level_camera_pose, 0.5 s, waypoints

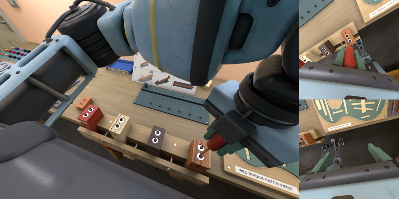R 404 145 -38, 0 100 0, 94 0 -34, 110. L 141 230 86, -1 100 0, 45 0 -89, 26. Base. Head 20 48. Camera 448, 0 74 67, 100 0 0
R601536241500600500594500466110 L535557271499600500545500411026 B500500500 E500500

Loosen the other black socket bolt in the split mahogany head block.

L536559271499600501508501400000
